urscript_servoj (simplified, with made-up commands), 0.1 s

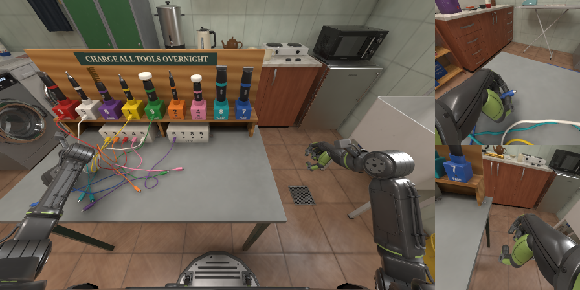R joints 4 36 20 121 50 -84 32, 448 -337 114, 17 42 -89, 96 -28 5, 17, tips 17 25 107, 17 69 107, 6 44 74, -10 40 66, -21 39 60. L joints 20 46 -6 80 -5 -103 135, 428 638 25, 36 43 -83, 74 -68 -3, 0, tips 18 -35 106, 19 -56 108, 7 -43 69, -10 -40 61, -21 -39 55. Torso joints 387. Base. Head 0 46. Camera 102 1 557, 70 0 -72, 0 -100 0
right: servoj([0.0776, 0.6352, 0.3491, 2.1177, 0.8763, -1.4621, 0.5612])
right: rq_move(211)
right: set_thumb([0.017, 0.025, 0.107])
right: set_index([0.017, 0.069, 0.107])
right: set_middle([0.006, 0.044, 0.074])
right: set_ring([-0.010, 0.040, 0.066])
right: set_little([-0.021, 0.039, 0.060])
left: servoj([0.3529, 0.8016, -0.1031, 1.4020, -0.0900, -1.7915, 2.3642])
left: rq_move(255)
left: set_thumb([0.018, -0.035, 0.106])
left: set_index([0.019, -0.056, 0.108])
left: set_middle([0.007, -0.043, 0.069])
left: set_ring([-0.010, -0.040, 0.061])
left: set_little([-0.021, -0.039, 0.055])
set_torso([0.387])
set_base([0.000, 0.000, 0.0000])
set_head([0.0005, 0.8011])

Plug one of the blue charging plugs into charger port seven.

right: rq_move(209)
right: set_little([-0.022, 0.040, 0.059])
left: servoj([0.2507, 0.8459, -0.0543, 1.5638, -0.1066, -1.7718, 2.3926])
left: set_thumb([0.019, -0.044, 0.101])
left: set_index([0.021, -0.046, 0.102])
left: set_middle([0.007, -0.043, 0.066])
left: set_ring([-0.010, -0.040, 0.059])
left: set_little([-0.020, -0.040, 0.054])
set_base([0.000, 0.000, -0.0002])
set_head([-0.0017, 0.7997])
